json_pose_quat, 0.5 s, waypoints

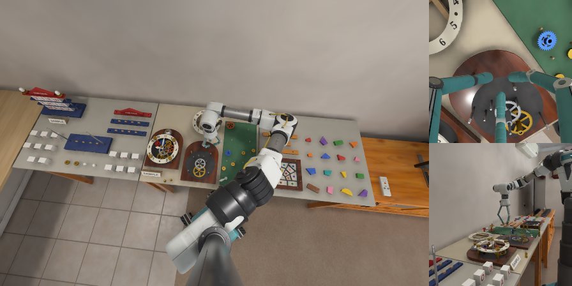R 391 -311 138, -2 -1 -100, -92 40 1, 27, tips 0 -20 199, 18 10 199, -17 10 200. Base. Head -39 67. Camera 20 -46 1228, 30 -24 -92, -62 -78 0
{"arm": {"position": [0.391, -0.311, 0.138], "rotation": [0.010, 0.548, -0.836, 0.001], "gripper": 0.027, "thumb": [0.000, -0.020, 0.199], "index": [0.018, 0.010, 0.199], "middle": [-0.017, 0.010, 0.200]}, "base": [0.000, 0.000, 0.000], "head": [-0.674, 1.170]}

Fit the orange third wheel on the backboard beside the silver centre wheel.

{"arm": {"position": [0.444, -0.507, 0.104], "rotation": [0.003, 0.548, -0.836, 0.002], "thumb": [0.000, -0.020, 0.200], "middle": [-0.017, 0.011, 0.199]}}
